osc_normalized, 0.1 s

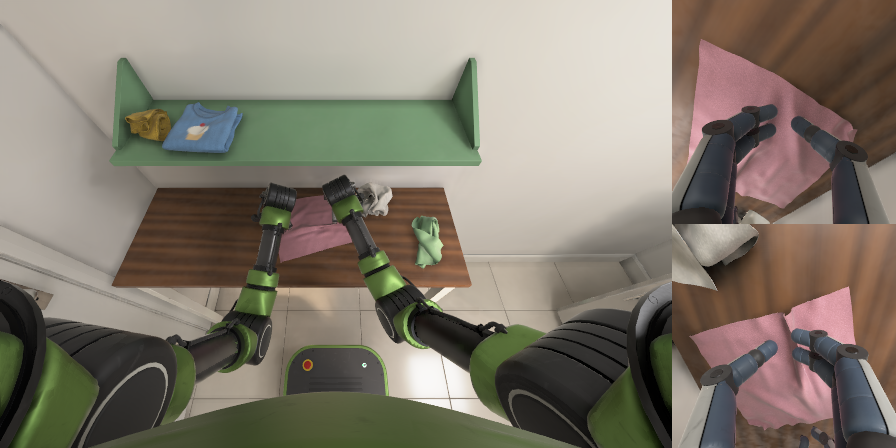R 607 -5 854, 1 0 -100, -100 -3 -1, 15, tips 0 -16 145, 12 16 146, -12 16 146. L 569 194 853, 0 0 -100, 80 59 0, 15, tips 0 16 145, 12 -15 147, -12 -16 146. Base. Camera 103 1 1614, 52 0 -85, 0 -100 0

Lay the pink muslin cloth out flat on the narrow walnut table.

[-0.086, -0.017, -0.020, 0.000, 0.000, 0.011, 0.83, 0.000, -0.046, 0.019, 0.000, 0.029, 0.012, 0.000, 0.027, 0.013, -0.110, -0.036, -0.020, 0.000, -0.004, -0.025, 0.75, 0.000, 0.000, 0.000, 0.000, 0.000, 0.000, 0.000, 0.000, 0.000, 0.000, 0.000, 0.000]
